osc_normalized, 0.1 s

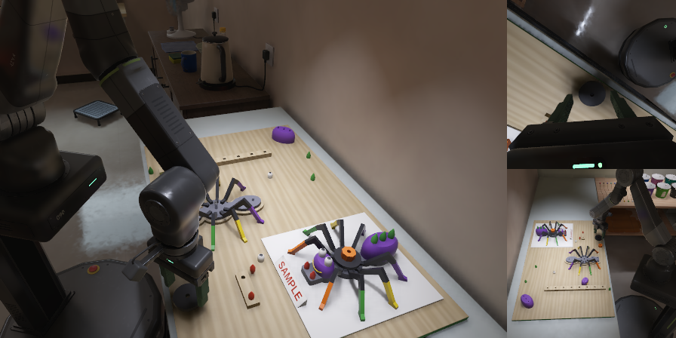R 522 -191 847, 0 0 -100, -94 35 0, 70. Base. Camera 708 -548 1399, -14 81 -57, 98 19 2

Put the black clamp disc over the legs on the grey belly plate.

[0.002, 0.010, -0.030, 0.000, 0.000, 0.000, -0.28, 0.000, 0.000, 0.000]
